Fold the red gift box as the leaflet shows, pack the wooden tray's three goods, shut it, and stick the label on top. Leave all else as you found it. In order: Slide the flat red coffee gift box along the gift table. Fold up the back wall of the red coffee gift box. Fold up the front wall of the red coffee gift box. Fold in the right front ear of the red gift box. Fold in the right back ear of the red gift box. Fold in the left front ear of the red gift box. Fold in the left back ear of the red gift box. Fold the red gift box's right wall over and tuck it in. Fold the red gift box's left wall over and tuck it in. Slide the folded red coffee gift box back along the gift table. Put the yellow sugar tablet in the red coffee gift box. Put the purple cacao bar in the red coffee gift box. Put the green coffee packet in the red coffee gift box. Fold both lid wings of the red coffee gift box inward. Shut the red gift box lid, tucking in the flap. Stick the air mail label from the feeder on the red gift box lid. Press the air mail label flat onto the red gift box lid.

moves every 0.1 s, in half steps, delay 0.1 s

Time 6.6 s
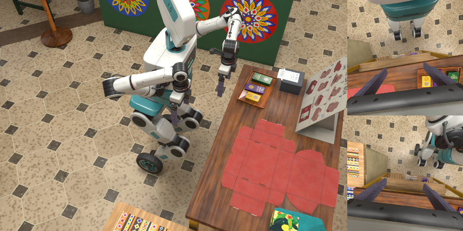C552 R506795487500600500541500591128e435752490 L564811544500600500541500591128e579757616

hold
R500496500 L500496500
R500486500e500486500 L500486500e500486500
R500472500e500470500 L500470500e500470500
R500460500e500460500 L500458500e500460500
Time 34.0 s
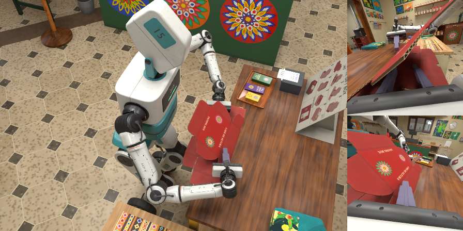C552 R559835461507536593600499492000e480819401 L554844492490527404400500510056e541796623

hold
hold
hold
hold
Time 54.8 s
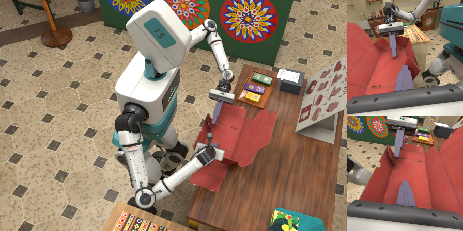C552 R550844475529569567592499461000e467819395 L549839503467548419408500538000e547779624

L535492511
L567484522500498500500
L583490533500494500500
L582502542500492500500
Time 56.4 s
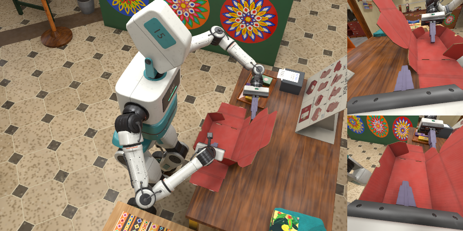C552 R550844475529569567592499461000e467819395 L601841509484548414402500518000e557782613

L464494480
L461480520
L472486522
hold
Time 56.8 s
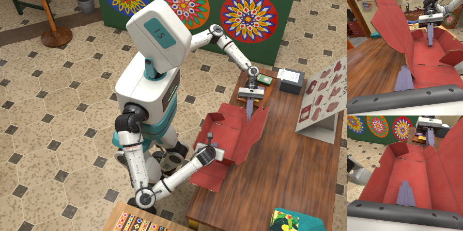C552 R550844475529569567592499461000e467819395 L594839506485549414402500517000e556781615

hold
hold
hold
L473490507
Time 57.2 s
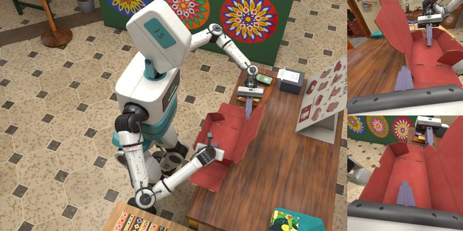C552 R550844475529569567592499461000e467819395 L593839507485549414402500518000e555781616

L444480510
L436480498
L439486478
L449496456
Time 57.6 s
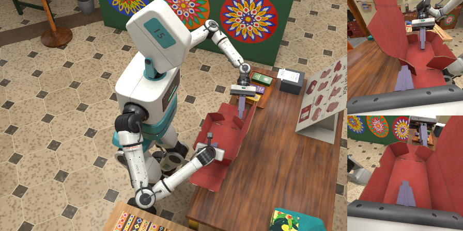C552 R550844475529569567592499461000e467819395 L582835507485549414401501517000e550778621

L466504443e523502477
L491516437e538508461
L510522440
L511518463
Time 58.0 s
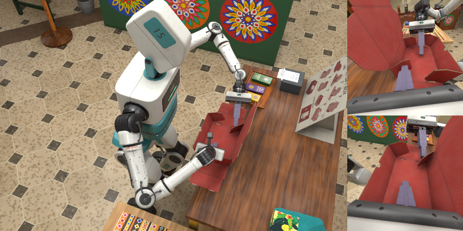C552 R550844475529569567592499461000e467818395 L577836495485548414402500518000e554779617

L505508487
L504502498500500500500
hold
hold
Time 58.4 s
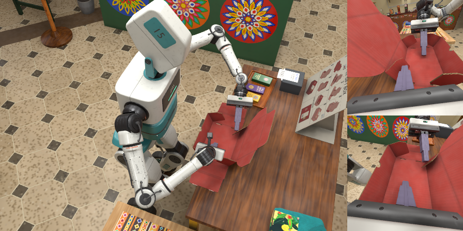C552 R550844475529569567592499461000e467818395 L577838492484548414402500518000e557781613

L500500504
L487488525500506500500
L475478549500512500500
L468490565500516500500
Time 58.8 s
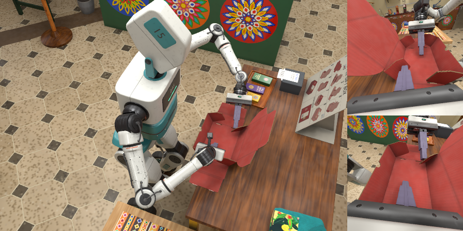C552 R550844475529569567592499461000e467818395 L576837494483548414402500520000e556780615

L469506571501516502500
L479496569497516503500
L493476566493514503510
L506460556489512505507
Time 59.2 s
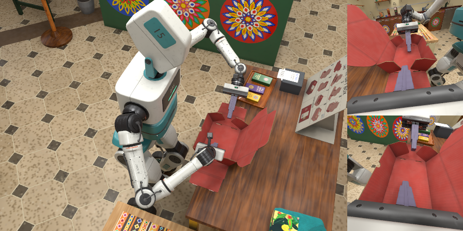C552 R550844475529569567592499461000e467818395 L569834511472547416405500532000e547778624

L510454546487512505534
L508462518489508505500
L501472491491502504540
L498478479493500503540
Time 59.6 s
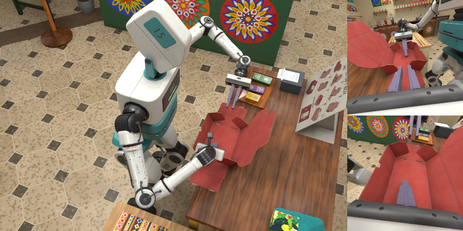C552 R550844475529569567592499461000e467818395 L571825518465539415407500538029e544776627

L498480479493500503540
L498480479491500504535
L496478480491500504540
L496478480492500501530
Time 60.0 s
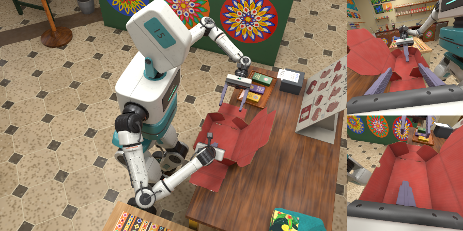C552 R550844475529569567592499461000e467818395 L570820514464532412407501538104e545777626

L496482476490500502510
L492496456486500503500e519510483
L488510440484500504500e528520473
L491510456e521516478
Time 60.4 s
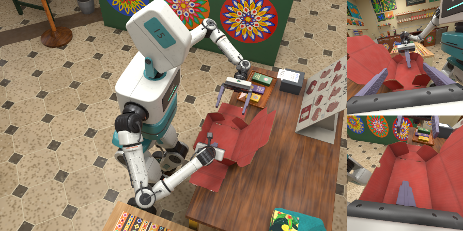C552 R550844475529569567592499461000e467818395 L568817506464523410408503538124e547778624

hold
L502500499
L502500499500500500500
hold
hold
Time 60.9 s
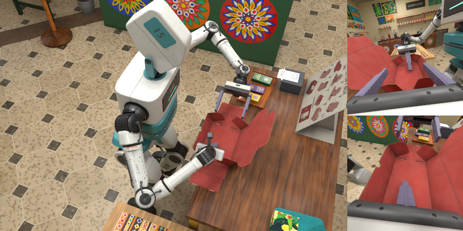C552 R550844475529569567592499461000e467818395 L567818503463521409408503538124e550780621

L500512500502500504500
L498520501502502506500
L498524501
L500526500501500502500
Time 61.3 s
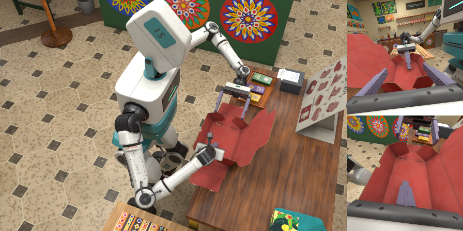C552 R550844475529569567592499461000e467818395 L566821503462521410408501539124e550781621

L502526499
L501524497500500500487
L500518496
L500516494502500499474
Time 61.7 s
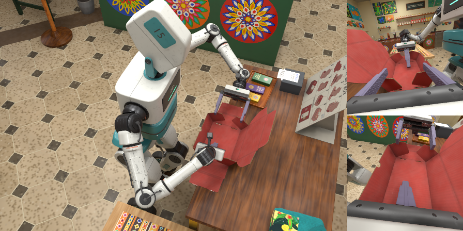C552 R550844475529569567592499461000e467818395 L566825502462520410408500539124e551783620

L497518493501500497500
L496520491500500496476
L494520492
L494520492502500499487
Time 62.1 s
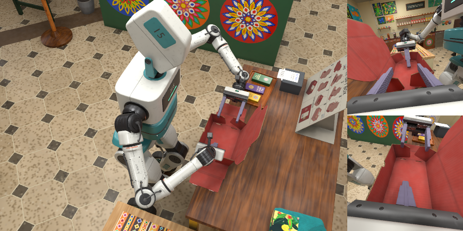C552 R550844475529569567592499461000e467818395 L565826500462520410408501539085e552784618

L494526490
R496522495 L495524489
R491490484
R487454473
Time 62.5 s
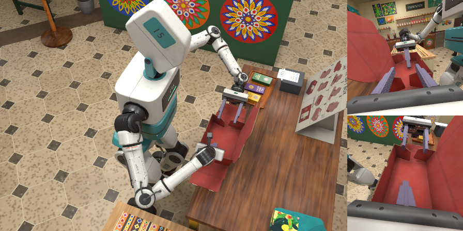C552 R549844474528569566592500461000e467818395 L564827498462519409408501539071e552785617

R484424466 L502522504
R473424455
R469428452
R471426451502500499500
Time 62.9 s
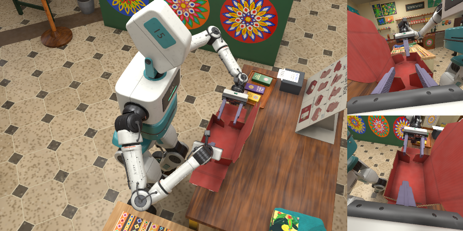C552 R544829465528571565592500461000e465811389 L564827498462519409408502539071e552785617

R479418448513506499500e458468476
R482410445523512499500
R478410442532516500500
R474416442535518501500
